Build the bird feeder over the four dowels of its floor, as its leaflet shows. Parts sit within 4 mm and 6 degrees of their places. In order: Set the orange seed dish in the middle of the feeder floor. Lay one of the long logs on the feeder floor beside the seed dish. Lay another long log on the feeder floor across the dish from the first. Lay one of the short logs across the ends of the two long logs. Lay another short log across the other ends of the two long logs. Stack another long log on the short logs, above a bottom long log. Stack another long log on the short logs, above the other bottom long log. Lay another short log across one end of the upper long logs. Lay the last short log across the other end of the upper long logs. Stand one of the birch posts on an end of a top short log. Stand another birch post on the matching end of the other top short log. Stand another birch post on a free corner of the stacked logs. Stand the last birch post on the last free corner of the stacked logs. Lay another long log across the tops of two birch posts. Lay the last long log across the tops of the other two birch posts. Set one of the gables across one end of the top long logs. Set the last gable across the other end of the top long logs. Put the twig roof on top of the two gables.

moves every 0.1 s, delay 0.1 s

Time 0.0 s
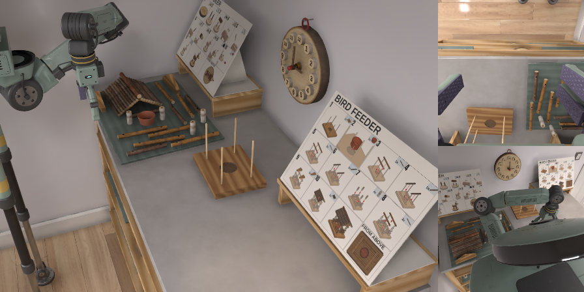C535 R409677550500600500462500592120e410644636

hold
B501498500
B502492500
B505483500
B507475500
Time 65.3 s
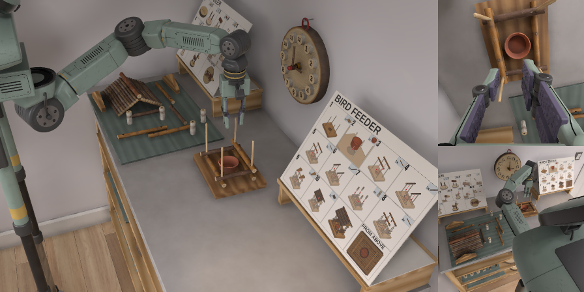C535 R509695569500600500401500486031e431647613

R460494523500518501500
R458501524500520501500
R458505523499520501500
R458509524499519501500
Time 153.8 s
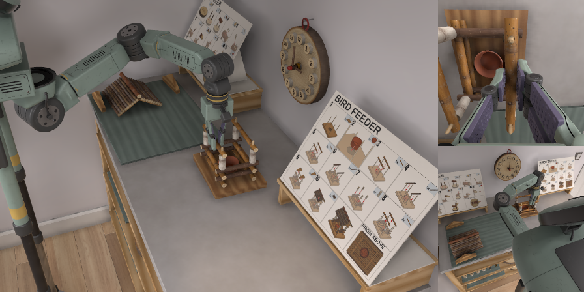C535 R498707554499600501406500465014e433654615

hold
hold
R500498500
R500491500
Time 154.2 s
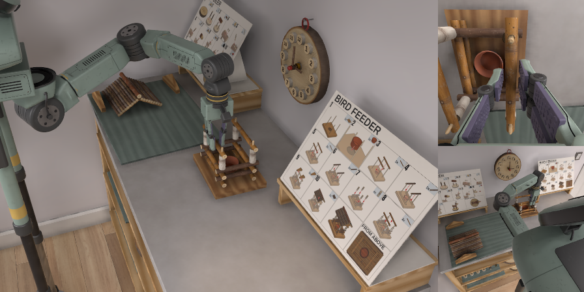C535 R498707554499600501406500465021e432654615

R500482500
R498467502
R494457506
R482465518
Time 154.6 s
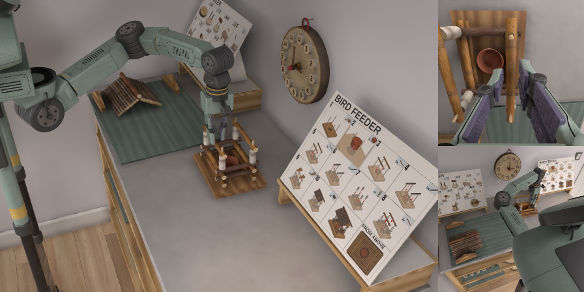C535 R497700554499600501406500465021e432651614

R470483530500499500511
R463498538
R460505540500499500500
R459510541
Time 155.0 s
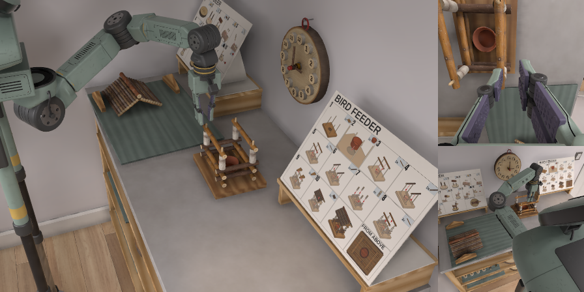C535 R487690565500600501407500464024e420646623

R459511541500499501500
R460512540
R460513540500499501500
R460513539
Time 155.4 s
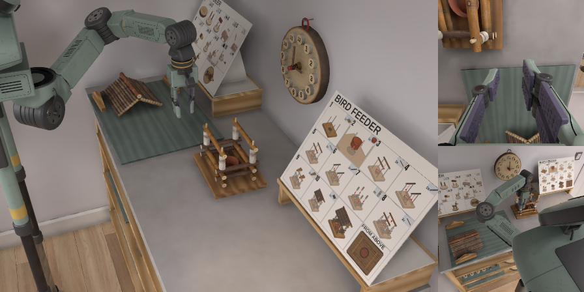C535 R470694581500600501407501463032e401649637

R460512539500499501500
R460513540
R460513540500499501500
R461512539500499501500
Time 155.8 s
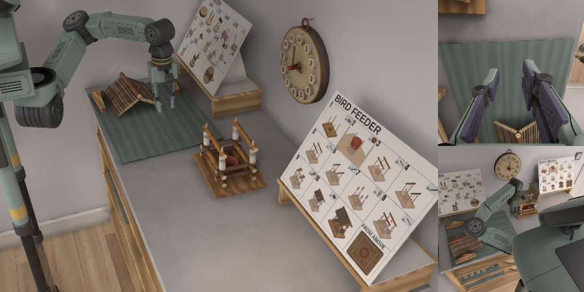C535 R453699598500600501407501462032e379656647

R461512539500498501500e440504502
R461512539e440501497
R460512539e441505494
R461512539500499500500e442503489
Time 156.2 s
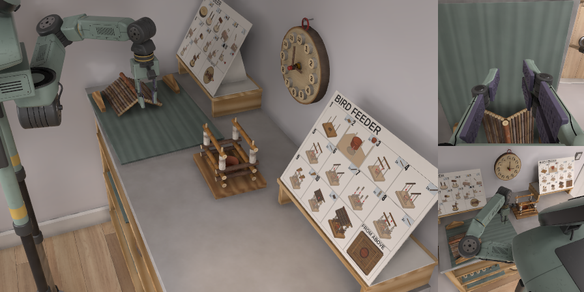C535 R437704614500600501408500460032e355660648

R461512539e445503485
R461512539500499501500e450511486
R460512539500499501500e455515485
R461512539e456502479
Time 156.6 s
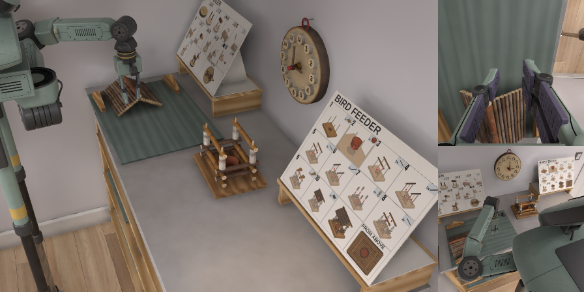C535 R420710630500600500409500459032e332664643

R460512539500499500500e460501477
R461511539e465506479
R461512540500499500500
R461512540
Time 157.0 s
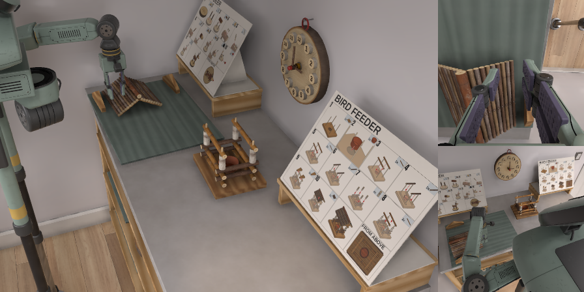C535 R404714646500600500409500458032e315666634

R462512538501499501500
R466510533501499501500
R472509528
R481506520500499500500
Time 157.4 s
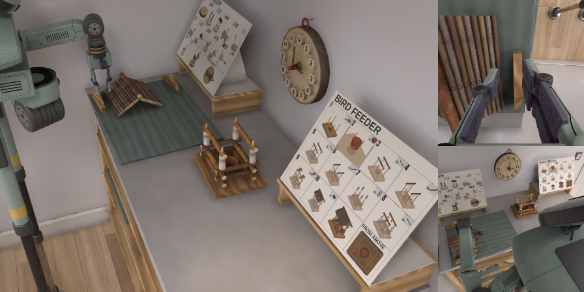C535 R388719661500600500410500457032e306672628

R489503511
R495501505
hold
hold
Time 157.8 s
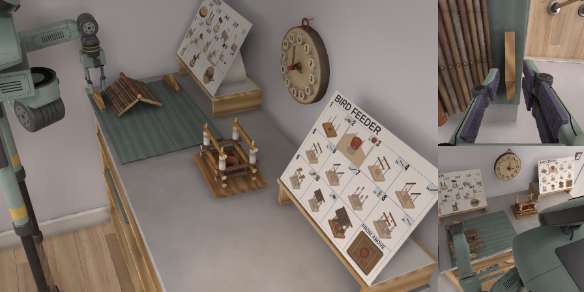C535 R382721667500600500410500456032e303674626

hold
R501508500501499500500
R502516501501498501500
R501522501
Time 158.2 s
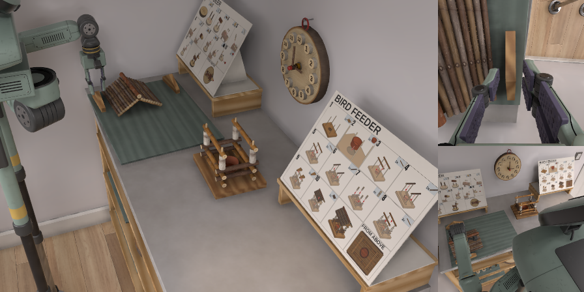C535 R383723667500600501410500456032e303674626

R501522500
R500518499
R500511500
R500505500
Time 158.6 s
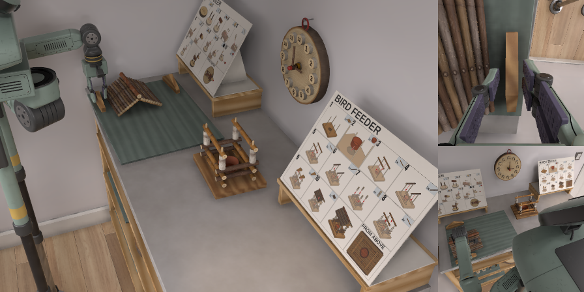C535 R383731668499600501411499455032e303678627

R500502500
hold
R500500500500500500477
R500500500
hold
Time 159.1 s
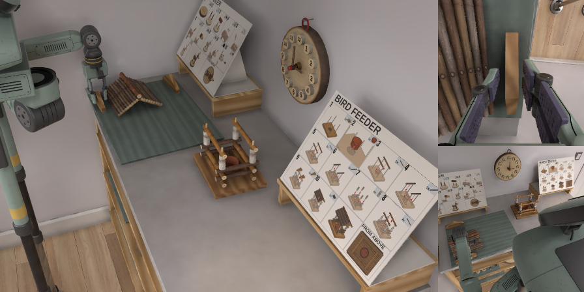C535 R383732668499600501411500455032e303679626

hold
hold
hold
hold
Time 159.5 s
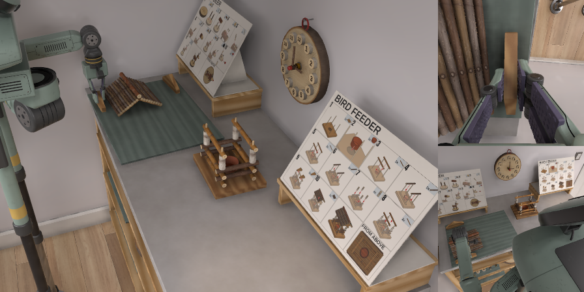C535 R383732668499600501411500455015e303679626

hold
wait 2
R501492499
R503483497500499500500
R511472490500496500500
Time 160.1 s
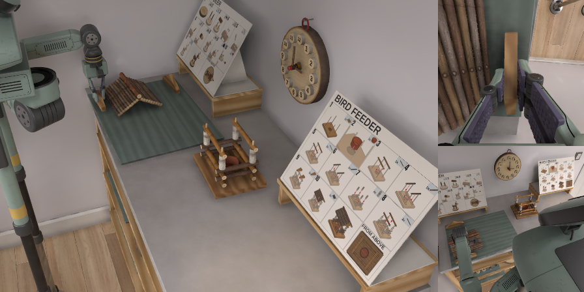C535 R383730667499600501411500455015e303678626

R521466481500493500500
R532470472500490500500
R538479467500489500500
R541484464500488500500
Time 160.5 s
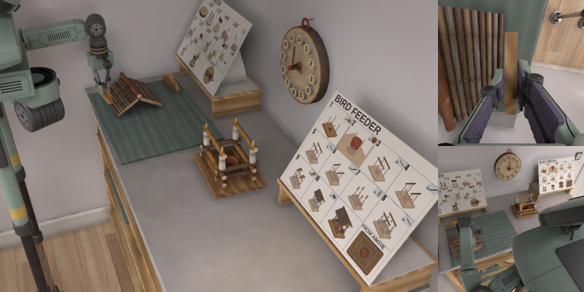C535 R393718659499600501417500445015e307670629

R541485463500487499500
R540485463499487499500
R541484464499487499500
R541485464499487500500
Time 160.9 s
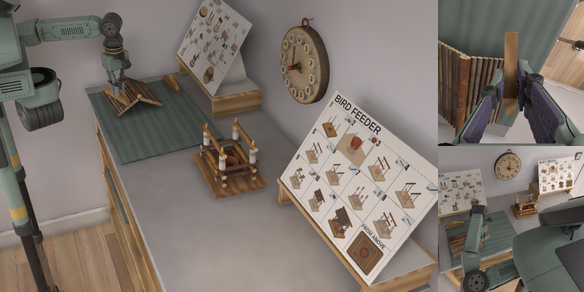C535 R410711643499600501428500431015e319662636

R541485463500487500500
R542485463500487499500
R541485464500488499500e546490512
R540485465499488499500e549496512
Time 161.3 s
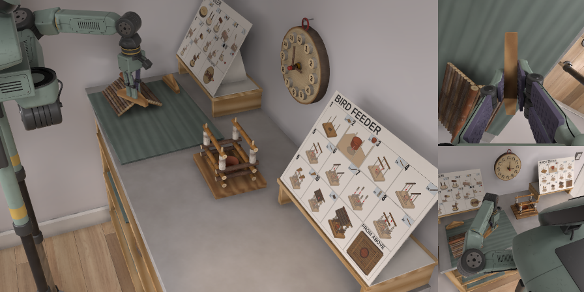C535 R427705628499600501442500418015e337651641

R541485464499487500500e554500512
R540484465500487500500e553493505
R541485463500487499500e555494501
R541485464500487499500e555494497
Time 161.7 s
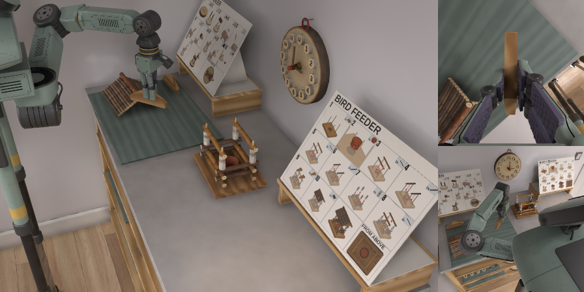C535 R444699613498600500458500409015e359649645

R541485464500487499500e555493493
R540485465500487500500e555497491
R541485463500487499500e554495486
R541486464500488499500e550492481
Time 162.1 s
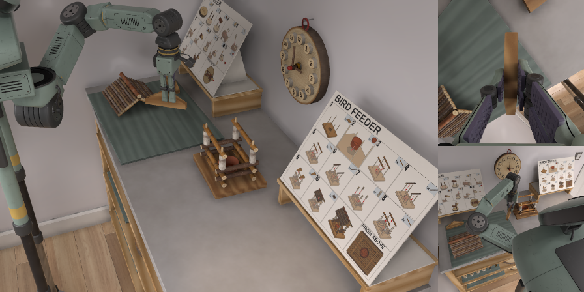C535 R462692598498600500476500403015e383647643

R541486463500487499500e552498479
R542490463500487499500e551500476
R542495464500487499500e546496472
R542498463500487499500
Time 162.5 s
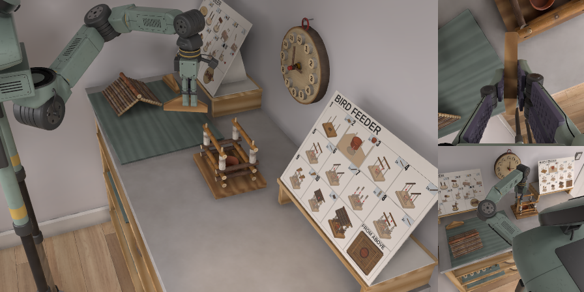C535 R479688583499600500494500400015e404645634

R541500462500487499500
R542502463500487499500e544509467
R543503463500487499500e545514464
R542505463500487499500
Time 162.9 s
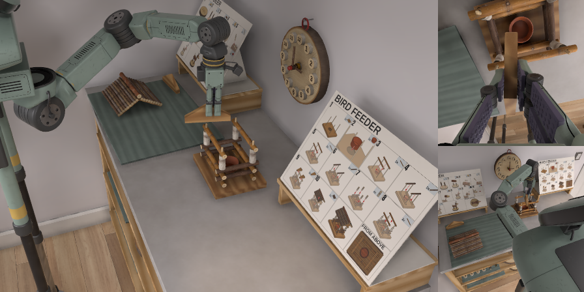C535 R497687567498600500514500401015e423645620

R540505464500487499500
R536506468500489499500
R531507475500491499500
R521506483500494499500
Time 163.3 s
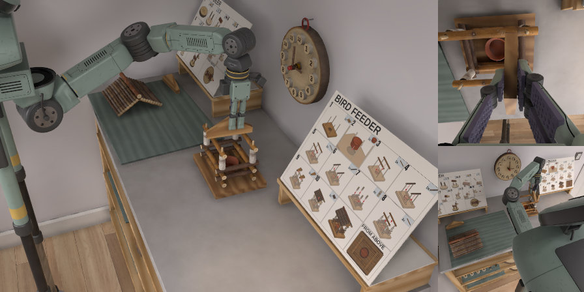C535 R513690552498600500530500405015e438648602

R513504490500496499500
hold
R502501500
hold
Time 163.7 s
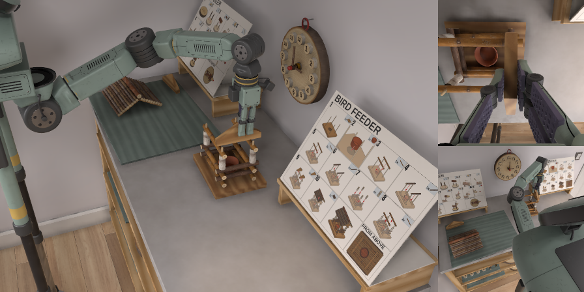C535 R518691548499600500535500406015e443650595

hold
R500503500501500500500
R501506500501500501500
R501509500501500501500
R500509500
